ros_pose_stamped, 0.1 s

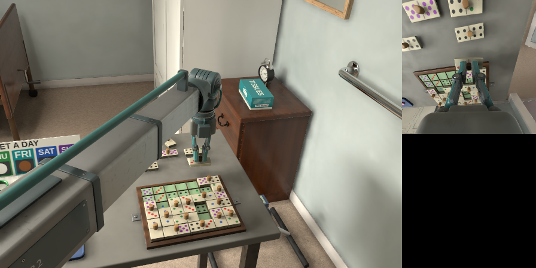R 359 -742 869, 0 0 -100, -58 -81 0, 11. Base. Camera -230 -140 1485, 59 -60 -54, -69 -72 4
pose: {position: {x: 0.3594, y: -0.7419, z: 0.8691}, orientation: {x: -0.952, y: 0.307, z: 0.000, w: 0.000}}
gripper: {position: 0.0106}
base: {forward: 0.0000, left: 0.0000, turn_left: 0.000}

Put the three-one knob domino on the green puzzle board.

pose: {position: {x: 0.3511, y: -0.6925, z: 0.8913}, orientation: {x: -0.864, y: 0.504, z: 0.000, w: 0.000}}
gripper: {position: 0.0067}
base: {forward: 0.0001, left: 0.0001, turn_left: 0.000}
